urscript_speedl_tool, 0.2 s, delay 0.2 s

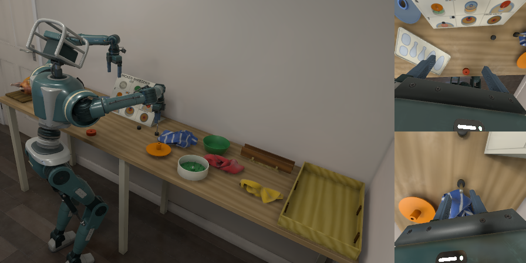R -153 829 1697, 0 100 -1, 18 1 98, 44. L -465 604 1851, 0 100 0, 71 0 -70, 110. Base. Camera 941, 6 46 89, 99 -13 0

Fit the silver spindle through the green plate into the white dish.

speedl(in_tool([-0.006, 0.007, 0.050, 0.00, 0.00, 0.00]), a=5) # right
rq_move(153) # right
speedl(in_tool([0.000, 0.000, 0.000, 0.00, 0.00, 0.00]), a=5) # left
rq_move(0) # left
set_base([0.000, 0.000, 0.00])
